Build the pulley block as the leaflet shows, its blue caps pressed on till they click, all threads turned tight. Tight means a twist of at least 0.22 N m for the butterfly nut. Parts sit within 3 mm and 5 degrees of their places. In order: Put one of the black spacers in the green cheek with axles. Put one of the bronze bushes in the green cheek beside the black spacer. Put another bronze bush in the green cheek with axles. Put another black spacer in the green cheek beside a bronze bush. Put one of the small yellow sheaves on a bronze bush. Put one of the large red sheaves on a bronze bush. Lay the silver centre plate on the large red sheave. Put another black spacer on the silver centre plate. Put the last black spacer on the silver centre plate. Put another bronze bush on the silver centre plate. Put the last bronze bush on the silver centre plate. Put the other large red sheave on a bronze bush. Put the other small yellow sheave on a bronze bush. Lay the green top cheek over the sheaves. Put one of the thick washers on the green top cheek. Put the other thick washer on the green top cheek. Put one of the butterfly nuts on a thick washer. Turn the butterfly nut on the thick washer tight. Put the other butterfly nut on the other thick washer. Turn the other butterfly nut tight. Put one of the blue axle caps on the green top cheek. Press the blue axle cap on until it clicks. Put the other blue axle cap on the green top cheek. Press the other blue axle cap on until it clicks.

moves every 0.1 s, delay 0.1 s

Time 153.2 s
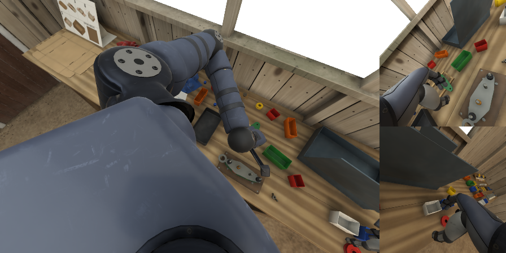C566 R645650212500600500599500517066t515506624i524587625m506587626r490540565l478538559e579592138 L560646291500600500411500454021t515471624i524435626m507435625r490460565l478460559e514580355 E562566

R530529469500518499500
R528528472500517500500
R524528475499514500500
R519528480500511499500
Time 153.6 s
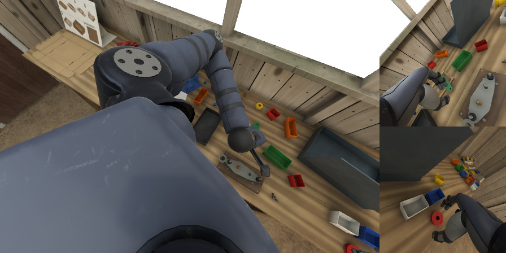C566 R658662199499600500600501490066t515506624i524587625m506587626r490540565l478538559e579598142 L560646291500600500411500454021t515471624i524435626m507435625r490460566l479461560e514580355 E562566

R512527487500507499500
R506523494500504499500 L500500500
R502513498
R500504500
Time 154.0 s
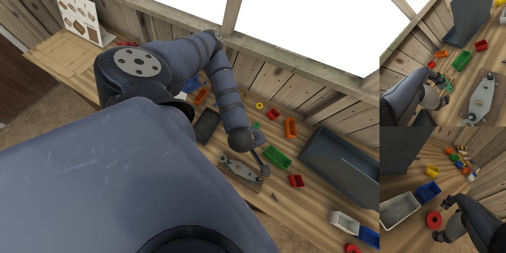C566 R663674193500600501598500479066t515506624i524587625m506587626r490540565l478538559e579603148 L560646291500600500411500454021t515471624i524435626m507435625r490460566l479461560e514580355 E562566

hold
hold
hold
E494498
E477493
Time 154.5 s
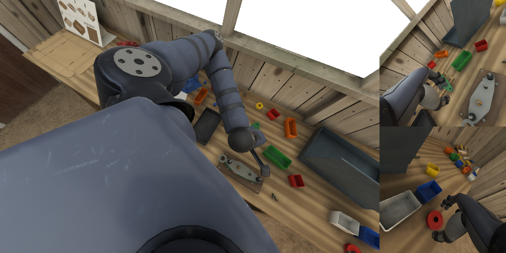C566 R664675193500600500598500479066t515506624i524587625m506587626r490540565l478538559e579603149 L560646291500600500411500454021t515471624i524435626m507435625r490460566l479461560e514580355 E562566

E451485
E422475
E394466
L500500500500500501500 E369458
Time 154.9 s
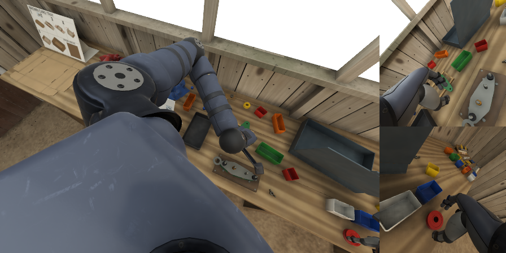C563 R669676220500600500600500495066t515506624i524587625m506587626r490540565l478538559e592604162 L550647300501600500420500440021t515471624i524435626m507435625r490460566l479461560e494581355 E552563

E350453
E337449
E331447
E333447
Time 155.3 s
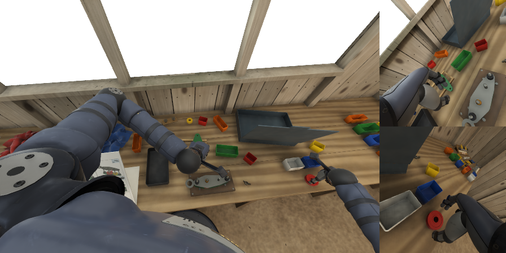C552 R647679316500600500585500553066t515506624i524587625m506587626r490540565l478538559e617607226 L505650315500600500468500405021t515471624i524435626m507435625r490460566l479461560e427584329 E518552

E342450
E359455
E381463
E408471
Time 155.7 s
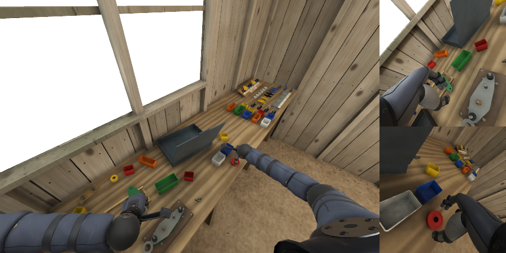C539 R560683390500600500532500595066t515506624i524587625m506587626r490540565l478538559e594611301 L451654297500600500536500407021t515471624i524435626m507435625r490460566l479461560e382588258 E478539

E440481
hold
hold
hold
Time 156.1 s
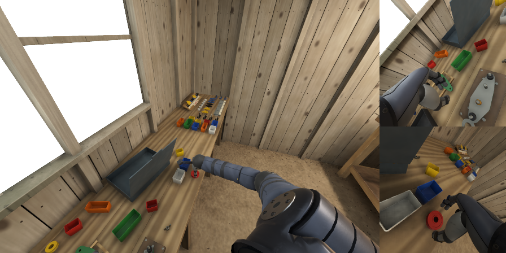C534 R506685400500600500500500600066t515506624i524587625m506587626r490540565l478538559e567613327 L432656278500600500564500423021t515471624i524435626m507435625r490460566l479461560e379590219 E459534

hold
hold
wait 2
L491497493500498500500t500505500i499496500m500495500e495493491
L480494484500496501500e491488480
